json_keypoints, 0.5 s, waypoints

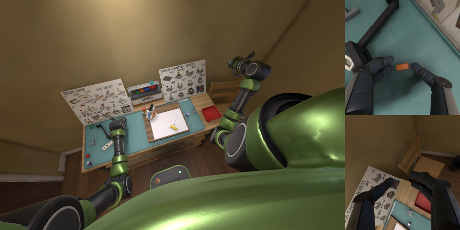R 537 -582 410, 50 -48 -72, -85 -44 -29, 34, tips 0 -26 145, 12 25 146, -12 25 147. L 593 263 26, 21 46 -87, 78 -61 -14, 38, tips 0 28 145, 12 -27 146, -12 -27 147. Base. Camera 97 -23 890, 47 -16 -87, -33 -94 0
{"right": {"points": [477.1, -525.0, 496.5, 560.1, -570.1, 417.7, 514.2, -594.2, 401.7], "thumb": [0.0, -26.3, 145.3], "index": [11.5, 24.9, 146.3], "middle": [-11.5, 25.3, 146.7]}, "left": {"points": [568.2, 208.0, 130.3, 615.2, 245.0, 22.3, 570.4, 280.3, 30.3], "thumb": [0.0, 27.7, 145.5], "index": [11.5, -26.8, 146.2], "middle": [-11.5, -27.1, 146.7]}, "base": [0.0, 0.0, 0.000]}

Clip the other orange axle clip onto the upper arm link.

{"right": {"points": [477.0, -525.2, 496.4, 560.0, -570.4, 417.6, 514.0, -594.4, 401.7], "thumb": [0.0, -26.8, 145.3], "index": [11.5, 25.0, 146.3], "middle": [-11.5, 25.1, 146.7]}, "left": {"points": [568.4, 208.7, 128.4, 611.9, 248.5, 21.1, 574.4, 278.1, 27.7], "thumb": [0.0, 22.8, 145.4], "index": [11.5, -21.1, 146.8], "middle": [-11.5, -21.7, 146.8]}}
